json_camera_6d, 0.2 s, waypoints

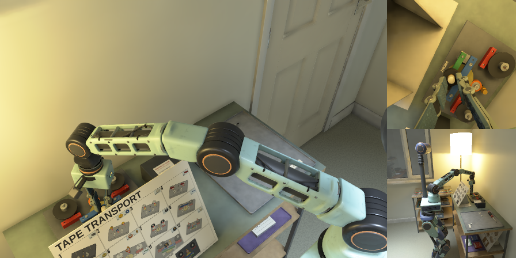R -272 228 1099, -1 71 70, -99 -8 7, 23. Base. Camera 1056, 0 -72 -70
{"arm": {"position": [-0.272, 0.228, 1.099], "rotation": [-0.107, 0.695, -0.711, -0.994, -0.079, 0.073], "gripper": 0.023}, "base": [0.000, 0.000, 0.000]}

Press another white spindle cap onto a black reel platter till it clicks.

{"arm": {"position": [-0.267, 0.213, 1.092], "rotation": [-0.098, 0.696, -0.711, -0.995, -0.073, 0.067], "gripper": 0.026}, "base": [0.000, 0.000, 0.000]}
